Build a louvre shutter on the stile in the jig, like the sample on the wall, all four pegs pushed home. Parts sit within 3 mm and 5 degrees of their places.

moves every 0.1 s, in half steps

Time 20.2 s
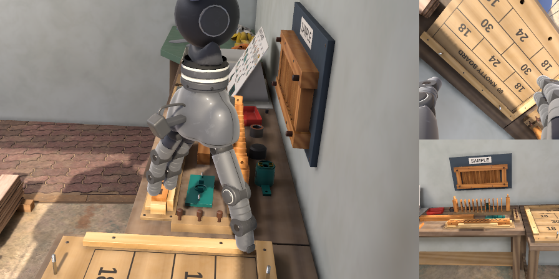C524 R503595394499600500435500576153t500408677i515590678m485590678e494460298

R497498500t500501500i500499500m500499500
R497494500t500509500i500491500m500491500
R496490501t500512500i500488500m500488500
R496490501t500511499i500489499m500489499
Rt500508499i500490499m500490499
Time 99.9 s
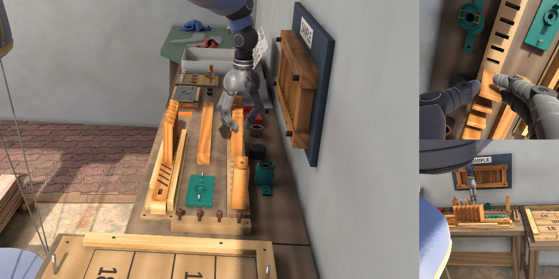C524 R530644600500600500403500476023t500476676i515515675m485527678e447515542

R484424503500502500500e493456495
R456432503500506500500
R429450499500512500500
R413468484500518503500
R415480464501524504500
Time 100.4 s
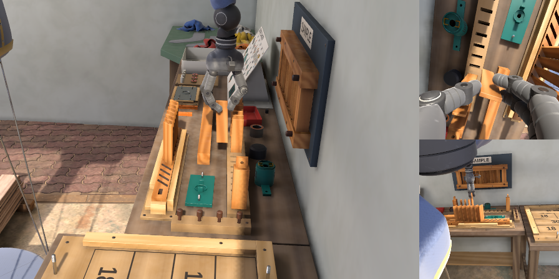C524 R515631598500600500401500487023t500476676i515515675m485527679e442504529

R429490440501532504500m500486496
R445496418501536504500e467504410
R453498409501538504500e464504413
R454498408501538504500
R454498408500538503500
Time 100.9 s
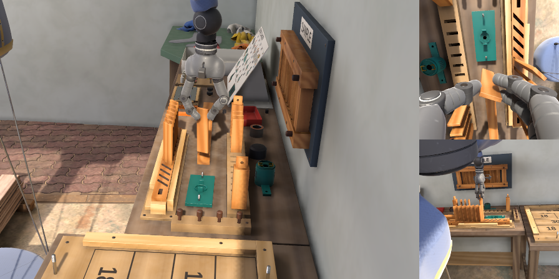C524 R501630575498600501402498521023t500476676i515515675m485527679e432503504

R454498411500538503500
R450500422500536503500
R448502437500532503500e459512435
R441506473500524503500e470508455
R437508508500514503500
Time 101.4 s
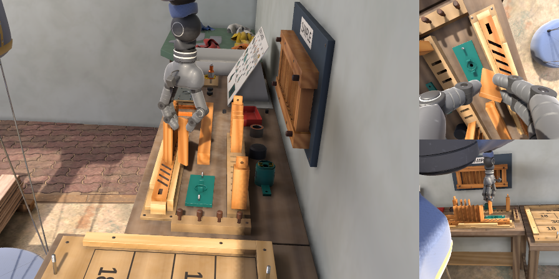C524 R487631559497600502412497547023t500476676i515515675m485527679e420506484

R440512531498506501500
R448510541
R463506536
R478502524
R488500510
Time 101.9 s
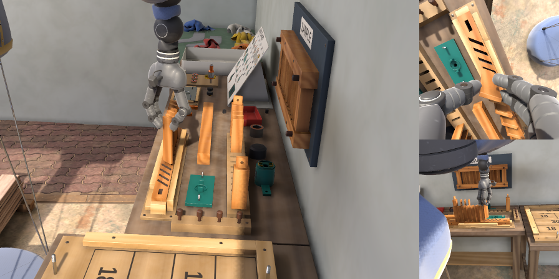C524 R477634567497600502413497549023t500476676i515515675m485527679e420508483

R495498504501500502500
hold
Rt500509498m500485495
R497498503
R497504503
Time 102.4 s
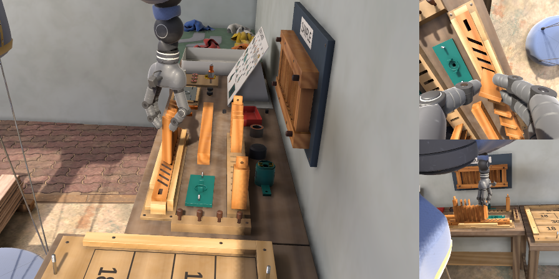C524 R477634567497600502413496549023t500476676i515515675m485527678e420508483

R497512503503500500500
R497518503
R497518503501498502500
R497516503e503510500
R498514504e502508499
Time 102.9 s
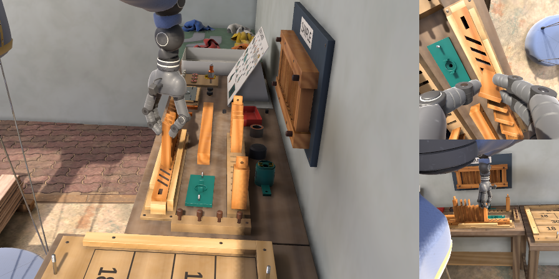C524 R476639567496600504412495548023t500476676i515515675m485526678e420511483

R497514503e502512499
R497514503e502512499
R497508503e500508497
Re500506497
hold
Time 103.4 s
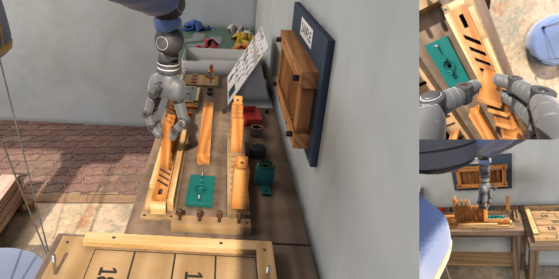C524 R476641567496600504412494548023t500475676i515515675m485526678e421512483

hold
R498490501
R498480501
R498476501
R498478501
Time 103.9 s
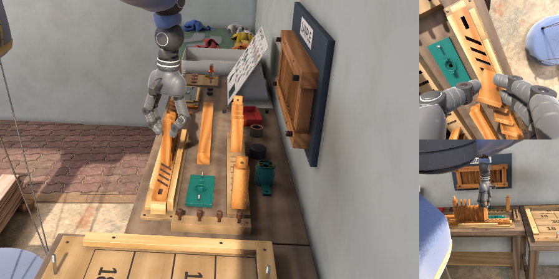C524 R476638567496600504412495548023t500475677i515515675m485526678e420511483

R497486503
hold
hold
hold
R498504504499502496500
R497510503498504491500
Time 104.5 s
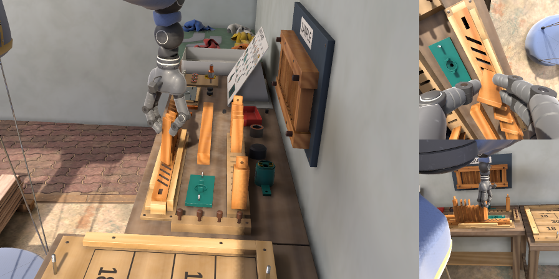C524 R476638567497600503413496548023t500475677i515515675m485526678e420511482

R495514504498504491500
R495516504498504494500
R497518503
R498516501
R498514501e504508505
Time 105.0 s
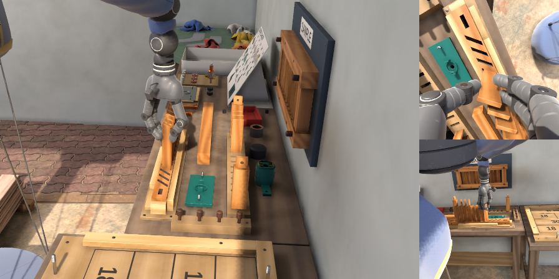C524 R476643567501600502414500551023t500475677i515515675m485526678e420514482

R497510503
R497504503
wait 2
R497500503t500505498m500493498
R497498503t500499500m500499500
R497496503t500498500i500502500m500501500
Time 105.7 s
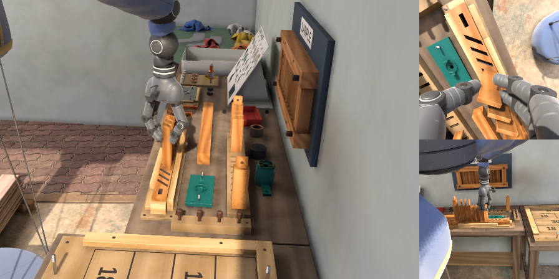C524 R476644567501600502414500551024t500475676i515515675m485527678e420514482

R497492503t500497500i500503500m500503500
R497482503t500497500i500505500m500504500
R497468503t500494500i500511501m500506500
R500450503i500512502m500503500
R504440505500498500500t500497500i500510502m500501500
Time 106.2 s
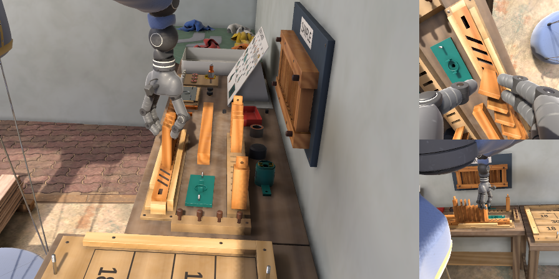C524 R476638567502600502414500551038t500468677i515525676m485533678e419510482

R517450517500492500500i500506502m500499500
R535472533498484501500e526480541
R558492548497476500500
R575502559497470500500i500501500
R579506564499468498500
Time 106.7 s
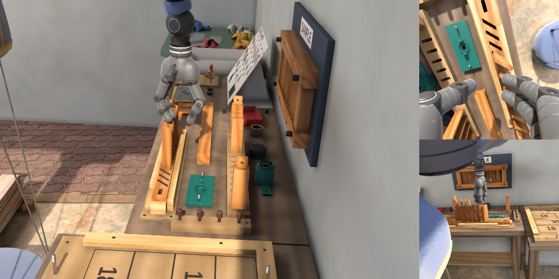C524 R488632577500600502406500535042t500467677i515530678m485532678e427506494

R579504564499468498500i500501500
R577504564499466498500e547504591
R578504565499466498500e545502598
R579504564499468498500e542508600
R579506564499468498500e538512601
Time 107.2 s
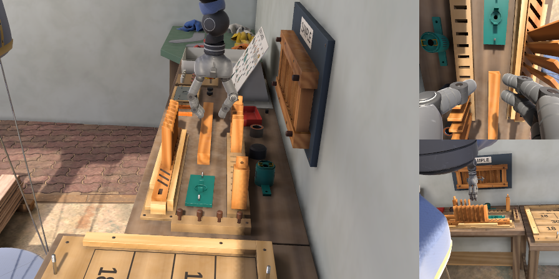C524 R511634594499600501400499504042t500467677i515531678m485532678e440506520

R577506564499468498500e534514607
R574506561497468497500
R563514551499472496500
R548524538500480497500
R525538521500490497500
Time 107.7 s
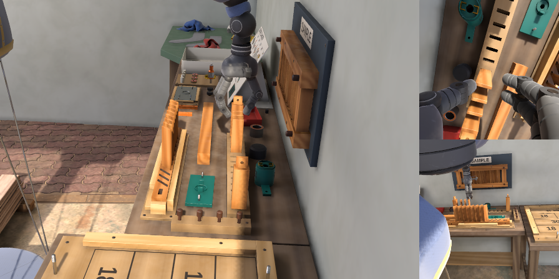C524 R529638608499600500402499478042t500467677i515531678m485532678e447511546

R508548509499496498500
R501540502
R498524501500500497500
R496508501
R496500501
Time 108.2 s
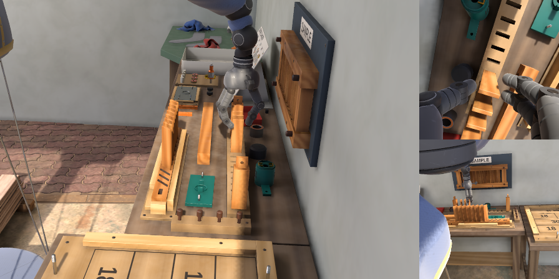C524 R531647609500600500403500476042t500467677i515531678m485532678e448517549

hold
hold
hold
hold
hold
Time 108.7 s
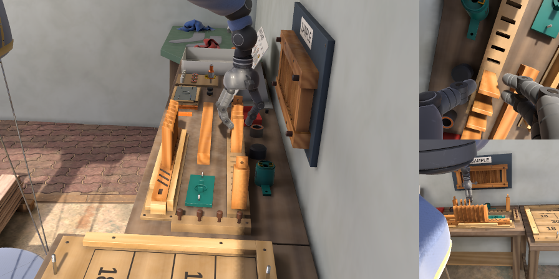C524 R531647609500600500403500476042t500467677i515531678m485532678e448517549

hold
R497500503t500504500i500496500m500495500
R497502503t500507500i500494500m500493500
R497504503t500504499i500497499m500497499
R498502501t500503500i500497500m500497500
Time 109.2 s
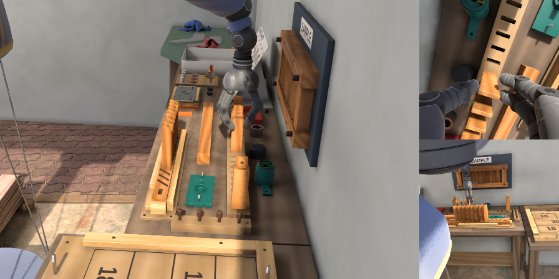C524 R531648609500600500403500476033t500472676i515527678m485527678e448517549

R498502501t500501500i500495500m500499500
R497502503t500499500i500496500m500501500
Rt500499500i500496500
Rt500505499i500499499m500496499
Rt500510497i500496498m500492498
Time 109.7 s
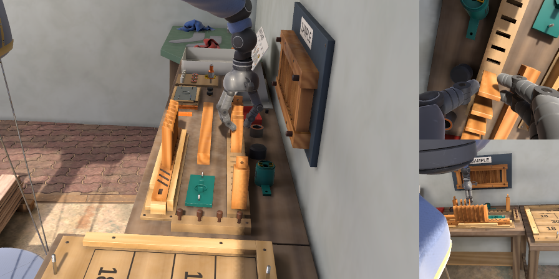C524 R531649609500600500403500476029t500473676i515522677m485527678e448518549

Rt500513496i500494497m500490497
R498494501t500510497i500495499
R498482501m500489497
R497464503i500498500m500487497
R491440502
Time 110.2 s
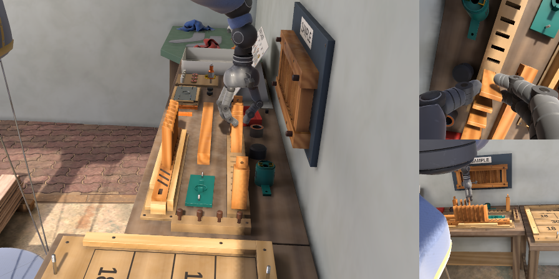C524 R531644609500600500403500476023t500476676i515516676m485528678e448516548

R483424501500502500500t500509498
R454432502498506501500e490456475
R426450502500510503500e486464455
R416468484500516503500t500509497i500498500m500485496e482478434
R420480460500522503500e479490421
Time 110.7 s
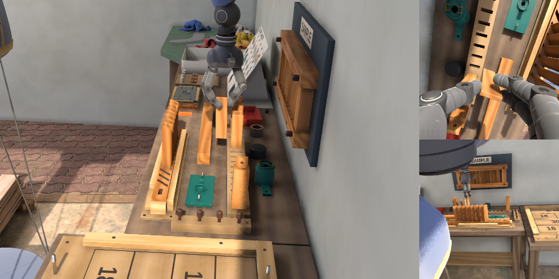C524 R515631606500600500401500486022t500477676i515515676m485528678e444504535

R435490432500528503500e475500411
R452496408501530504500e470506405
R461500397501532504500e465510402
R463498396501532504500e462512404
R461496397500532503500e459506410
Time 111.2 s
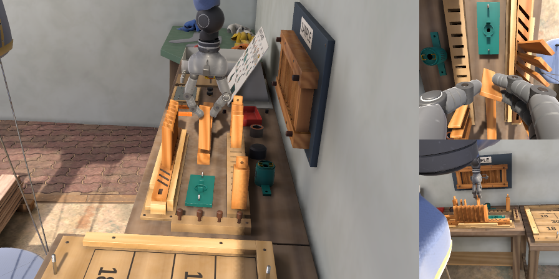C524 R503630580499600501401498515022t500477676i515514676m485528678e434504509

R461498397500532503500e457508414
R461498397500532503500e454510416
R461498400500530503500e452510420
R460498411500528503500
R457500429500526503500
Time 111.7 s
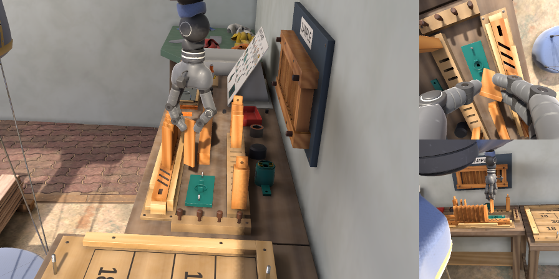C524 R493630554498600502409497542022t500477676i515514676m485528678e421505485

R446506467498518501500
R440510506498512501500
R442510533
R448510541e500508497
R461508535e503504500
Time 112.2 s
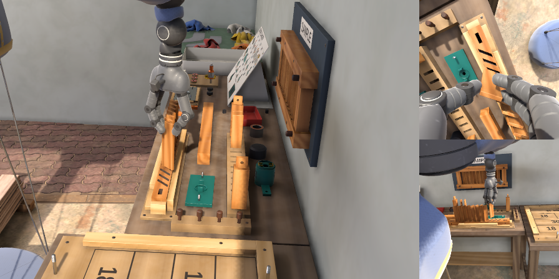C524 R479633557498600502413497549022t500477676i515514676m485528678e415507478

R477504522e502504499
R486500512
R494498505501500502500
hold
hold
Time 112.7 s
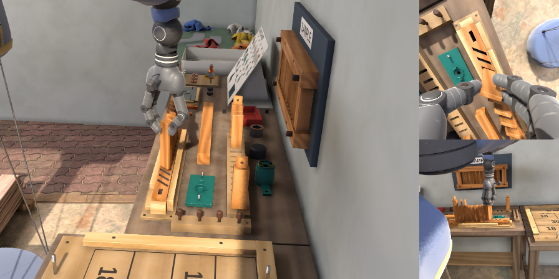C524 R476634559497600502413496549022t500477676i515514676m485528678e416508478

hold
hold
R498504501
R498512501500500497500
R497516503
R496516501
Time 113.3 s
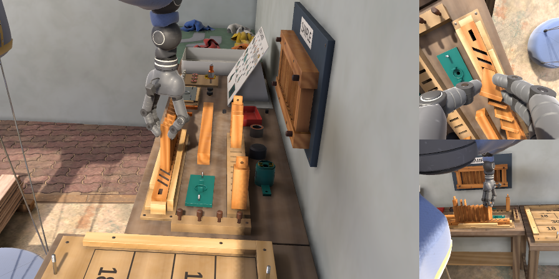C524 R476637559498600503413497549022t500477676i515514676m485528678e416509478

R498516501
R498516501
R497512503
R497508503
R497504503
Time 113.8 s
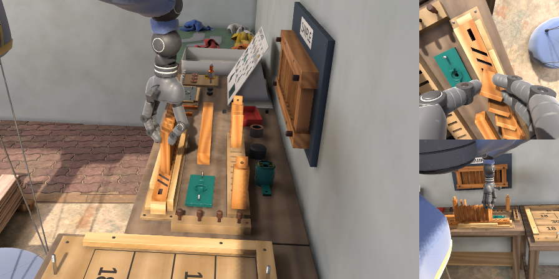C524 R476641559498600503413497549022t500477676i515514676m485528678e417512478

hold
R498498501
hold
Rt500507498m500488497
R497496503t500502499m500496499
R497494503t500499500i500501500m500501500
R497492503t500498500i500502500m500502500
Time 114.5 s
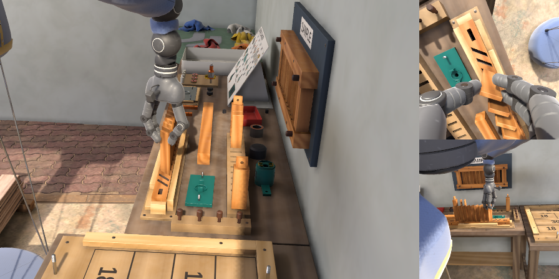C524 R476641559498600503413497549024t500476676i515514676m485529679e416512478

R500490503t500497500i500504500m500503500
R500478503t500496500i500505500m500504500
R498466504t500493500i500513502m500505500
R503456510500496500500i500512502m500502499e499476506
R514456520500492500500i500510502m500498499e508476516
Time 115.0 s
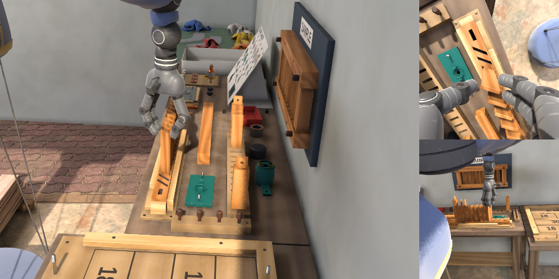C524 R477635559498600503412497548039t500469676i515526677m485534679e416508478

R536470543499486498500e530484543
R554492565499478498500i500503500e551496567
R567504577497474500500i500502500e562502587
R569506580499472498500e559504589
R571504582500470497500e554506590
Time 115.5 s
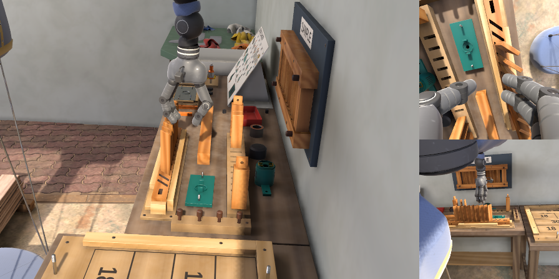C524 R492633576498600501404497529042t500467676i515531678m485532678e429506497

R569502580500470497500e552504597
R569502580499472496500
R569504583497472497500
R571504582497472497500
R571504582500470497500
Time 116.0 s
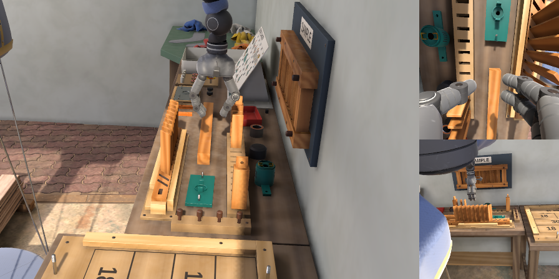C524 R512634597498600500400498502042t500467676i515531678m485532678e442507525

R569504580500470497500
R568504579499472496500
R558512569499476496500
R546522555499482496500
R527538532500488497500
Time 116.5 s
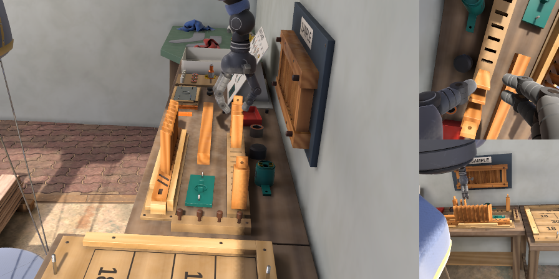C524 R529638616499600500402499478042t500467676i515531678m485532678e448512553

R512548514e507536533
R501542502e505534519
R497526500e503524510
R497510500e502516506
Re502514509
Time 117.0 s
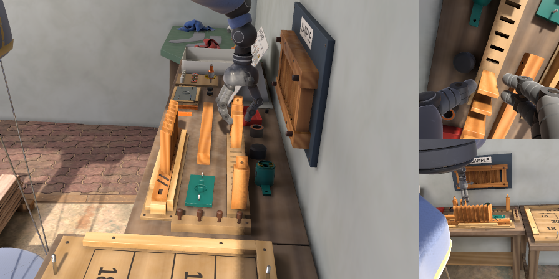C524 R531648618499600500403499476042t500467676i515531678m485532678e449517557

R497498503499500498500
R497498503
Rt500504500i500497500m500496500
R498500501t500507500i500494500m500493500
R498502501t500503500i500498500m500498500
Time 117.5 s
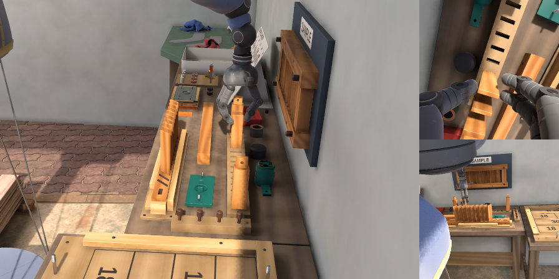C524 R531648618500600500403500476036t500471676i515529678m485528678e449517557

R498502501t500502500i500498500m500498500
R498502501t500499500i500496500m500500501
R497502503
R497502503i500496500
Rt500501500i500501500m500498499
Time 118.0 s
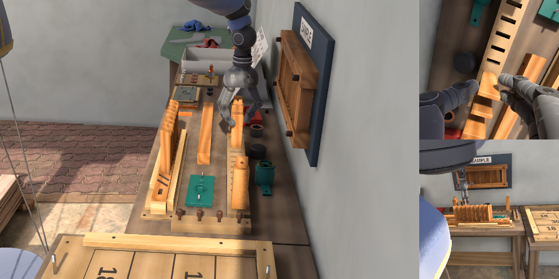C524 R531649618500600500403500476032t500471676i515524678m485528679e449518557

Rt500506498i500498499m500494498
Rt500503500i500498500m500495499
Ri500499500m500498500
R497494503t500505499i500497500m500494499
R497482503t500510496i500494498m500491497
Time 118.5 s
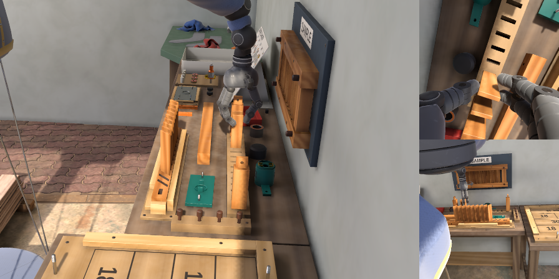C524 R531649618500600500403500476029t500473677i515522677m485526678e449518557

R497468503t500510496i500493498m500490497
R494444502t500510497i500494499m500488497
R486426502500502500500
R460430502500506500500i500498500
R436450501501510502500t500509498m500485496
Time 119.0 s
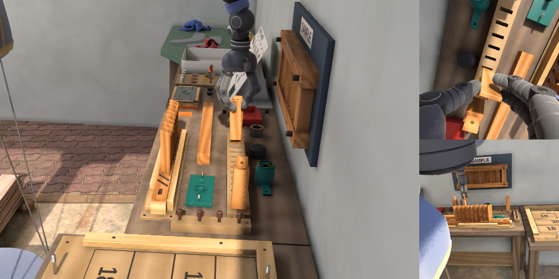C524 R527635618500600500403500478023t500476675i515514676m485527679e448509551

R423468489501514502500i500499500
R422478472500516503500
R434488443500520503500e482490422
R452496418500524503500e479498416
R465498402501524504500e474506407
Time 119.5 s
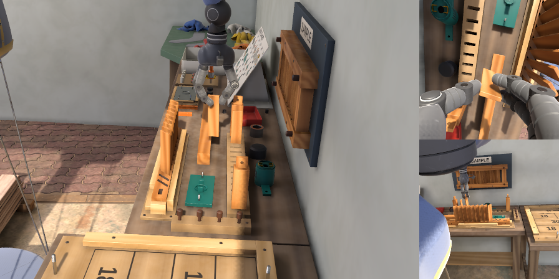C524 R510630606500600500400500495022t500476676i515514676m485527679e442503529

R471498399503524503500e471506409
R470498398500524503500
R468498399500524503500
R469496401500524503500
R471496399498524501500
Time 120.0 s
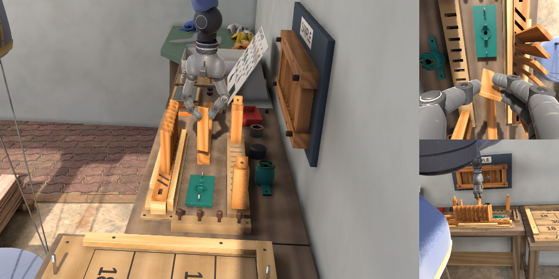C524 R502630578498600501401498517022t500476676i515514676m485527679e432504503

R471498399500524500500e457504424
R471498399501524502500
R469496401500524503500
R470498405500524503500
R468500420498522501500
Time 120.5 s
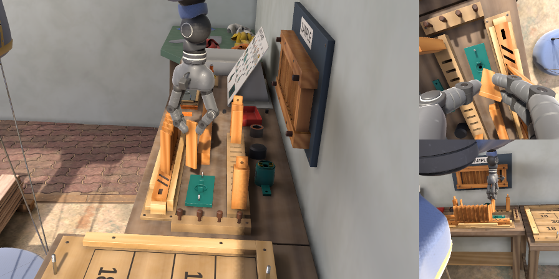C524 R494630551498600502408497539022t500476676i515514676m485527679e418505482

R460502442498518501500e461508450
R449504480500512500500e471506465
R443508513500508500500e482508478
R444512533498504501500
R452510540
